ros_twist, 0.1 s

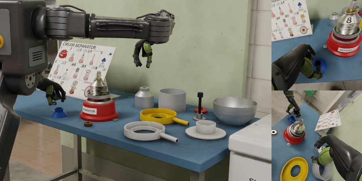R 496 -379 238, -1 0 -100, 50 87 0, 38, tips 15 20 124, 24 74 125, 6 73 125, -10 40 66, -21 39 59. L 409 -23 52, -5 -40 -91, -99 14 0, 28, tips 16 -17 107, 16 -76 107, 7 -44 74, -10 -40 66, -21 -39 60. Base. Camera -1216 -840 524, 94 27 -22, 28 -96 1

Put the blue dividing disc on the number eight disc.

right_twist: {linear: {x: 0.000, y: 0.000, z: 0.000}, angular: {x: 0.00, y: 0.00, z: 0.00}}
right_gripper: {position: 0.038}
right_thumb: {thumb_x: 0.000, thumb_y: 0.000, thumb_z: 0.000}
right_index: {index_x: 0.000, index_y: 0.000, index_z: 0.000}
right_middle: {middle_x: 0.000, middle_y: 0.000, middle_z: 0.000}
right_ring: {ring_x: 0.000, ring_y: 0.000, ring_z: 0.000}
right_little: {little_x: 0.000, little_y: 0.000, little_z: 0.000}
left_twist: {linear: {x: -0.003, y: 0.002, z: -0.036}, angular: {x: 0.00, y: 0.00, z: 0.00}}
left_gripper: {position: 0.028}
left_thumb: {thumb_x: 0.000, thumb_y: 0.000, thumb_z: 0.000}
left_index: {index_x: 0.000, index_y: 0.000, index_z: 0.000}
left_middle: {middle_x: 0.000, middle_y: 0.000, middle_z: 0.000}
left_ring: {ring_x: 0.000, ring_y: 0.000, ring_z: 0.000}
left_little: {little_x: 0.000, little_y: 0.000, little_z: 0.000}
cmd_vel: {linear: {x: 0.000, y: 0.000}, angular: {z: 0.00}}
